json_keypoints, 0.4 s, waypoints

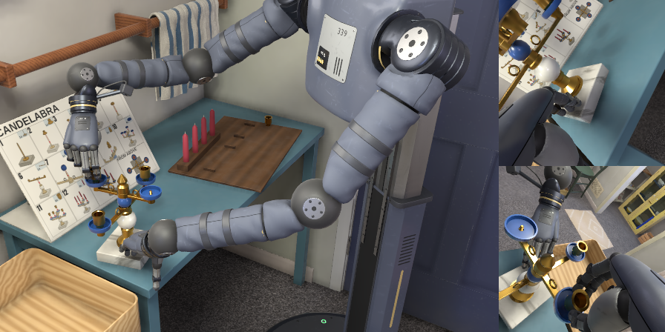R 605 -237 222, -1 -1 -100, 29 96 -1, 19, tips 14 29 124, 24 64 125, 6 62 125, -10 40 63, -21 39 56. L 533 -66 36, 11 -15 -98, -10 98 -16, 96, tips 15 12 123, 21 -106 124, 4 -107 125, -13 -107 122, -28 -104 102. Base. Camera 735 935 882, -36 -79 -49, -91 40 3
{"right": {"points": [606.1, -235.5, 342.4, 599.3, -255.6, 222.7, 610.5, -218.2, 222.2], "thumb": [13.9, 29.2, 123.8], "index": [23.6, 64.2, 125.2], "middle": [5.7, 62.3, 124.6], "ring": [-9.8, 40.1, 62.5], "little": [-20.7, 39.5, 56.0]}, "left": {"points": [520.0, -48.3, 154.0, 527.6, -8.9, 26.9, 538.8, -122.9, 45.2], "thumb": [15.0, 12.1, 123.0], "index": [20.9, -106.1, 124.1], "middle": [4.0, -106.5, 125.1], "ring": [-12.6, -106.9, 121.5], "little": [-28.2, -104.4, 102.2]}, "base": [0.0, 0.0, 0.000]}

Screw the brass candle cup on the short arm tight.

{"right": {"points": [605.5, -235.1, 343.2, 593.6, -240.4, 223.3, 615.4, -230.3, 223.1], "thumb": [16.4, 41.8, 120.4], "index": [22.5, 56.2, 123.1], "middle": [5.5, 56.7, 122.2], "ring": [-9.8, 40.0, 58.6], "little": [-21.1, 40.5, 53.1]}, "left": {"points": [519.4, -48.1, 154.1, 526.5, -8.6, 27.0, 539.0, -122.3, 45.2], "thumb": [15.0, 12.0, 123.1], "index": [20.8, -105.1, 123.9], "middle": [4.1, -106.6, 125.1]}, "base": [0.0, -0.1, 0.000]}
